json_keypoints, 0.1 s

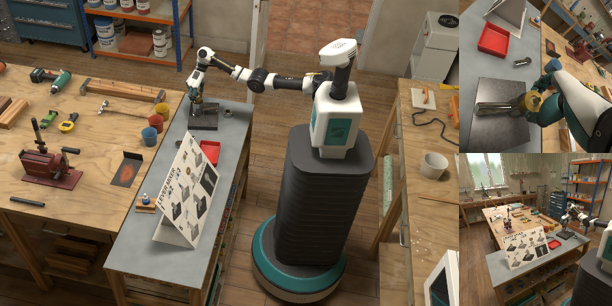R 616 -377 149, -1 0 -100, 50 87 0, 41, tips 15 18 124, 24 75 125, 6 75 125, -10 43 56, -22 42 51. Base. Camera 431 1444 1607, 0 -70 -72, -100 -3 2
{"arm": {"points": [616.8, -377.5, 268.8, 600.6, -403.7, 148.8, 631.1, -350.3, 148.8], "thumb": [15.1, 18.4, 124.3], "index": [24.1, 75.0, 125.4], "middle": [6.2, 74.8, 125.1], "ring": [-10.0, 43.1, 55.8], "little": [-21.7, 41.5, 50.8]}, "base": [0.0, 0.0, 0.000]}

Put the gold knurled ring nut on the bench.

{"arm": {"points": [616.2, -377.5, 279.8, 603.6, -397.3, 159.8, 626.9, -356.9, 159.8], "thumb": [18.1, 47.4, 116.3], "index": [21.9, 59.2, 122.3], "middle": [6.2, 60.8, 121.1], "ring": [-10.2, 43.4, 55.6], "little": [-21.0, 40.7, 51.6]}, "base": [0.0, -0.1, 0.000]}
